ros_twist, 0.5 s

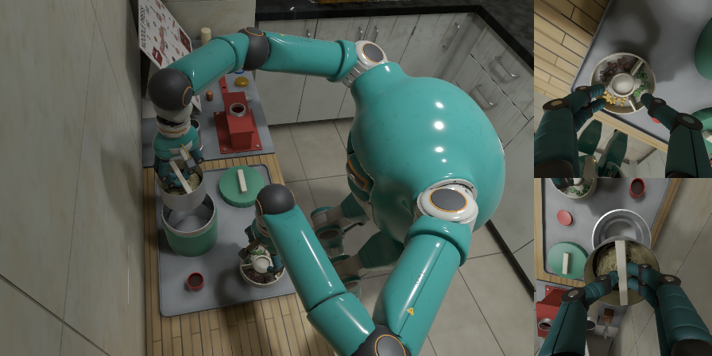R 597 17 218, 4 3 -100, 93 35 5, 5, tips 0 -12 145, 12 10 147, -12 10 147. L 426 165 69, 1 0 -100, 52 -86 1, 49, tips 0 34 146, 12 -33 146, -12 -33 146. Base. Camera 557 506 869, -18 -57 -80, -98 20 8

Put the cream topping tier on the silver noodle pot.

right_twist: {linear: {x: -0.005, y: 0.060, z: -0.006}, angular: {x: 0.00, y: 0.00, z: 0.00}}
right_gripper: {position: 0.000}
right_thumb: {thumb_x: 0.000, thumb_y: 0.000, thumb_z: 0.000}
right_index: {index_x: 0.000, index_y: 0.000, index_z: 0.000}
right_middle: {middle_x: 0.000, middle_y: 0.000, middle_z: 0.000}
left_twist: {linear: {x: 0.000, y: 0.000, z: 0.000}, angular: {x: 0.00, y: 0.00, z: 0.00}}
left_gripper: {position: 0.050}
left_thumb: {thumb_x: 0.000, thumb_y: 0.000, thumb_z: 0.000}
left_index: {index_x: 0.000, index_y: 0.000, index_z: 0.000}
left_middle: {middle_x: 0.000, middle_y: 0.000, middle_z: 0.000}
cmd_vel: {linear: {x: 0.000, y: 0.000}, angular: {z: 0.000}}
